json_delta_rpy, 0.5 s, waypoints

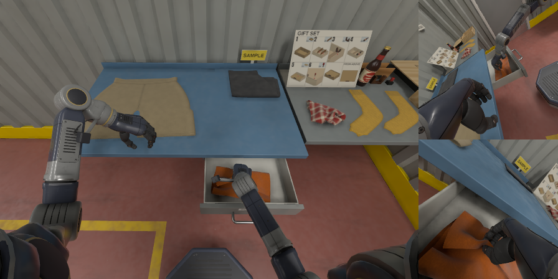R 466 -122 734, 3 0 -100, 99 -17 3, 0, tips 16 42 123, 23 58 126, 3 55 124, -12 52 122, -27 54 109. L 474 237 994, 0 0 -100, -18 98 0, 37, tips 15 -21 124, 21 -72 125, 4 -73 125, -12 -73 122, -27 -75 110. Base. Head 0 53. Camera 108 1 1508, 61 0 -80, 0 -100 0

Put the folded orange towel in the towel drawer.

{"right": {"position": {"x": -11.4, "y": 1.9, "z": 8.8}, "rotation": {"roll": 0.0, "pitch": 0.1, "yaw": 0.0}, "thumb": {"thumb_x": 5.0, "thumb_y": 35.0, "thumb_z": -20.4}, "index": {"index_x": -3.9, "index_y": -24.9, "index_z": -11.0}, "middle": {"middle_x": 1.4, "middle_y": -10.1, "middle_z": -4.3}, "ring": {"ring_x": 0.0, "ring_y": -0.8, "ring_z": -0.4}, "little": {"little_x": 0.1, "little_y": -0.6, "little_z": 0.0}}, "left": {"position": {"x": -0.1, "y": 0.0, "z": 0.1}, "rotation": {"roll": 0.1, "pitch": 0.0, "yaw": 0.0}, "thumb": {"thumb_x": 0.1, "thumb_y": 0.2, "thumb_z": -0.2}, "index": {"index_x": 0.1, "index_y": -0.4, "index_z": 0.1}, "middle": {"middle_x": 0.0, "middle_y": 0.1, "middle_z": 0.0}, "ring": {"ring_x": -0.1, "ring_y": 0.7, "ring_z": 0.2}, "little": {"little_x": 0.1, "little_y": -0.2, "little_z": 0.0}}, "head": {"pan": 0.0, "tilt": -0.1}}
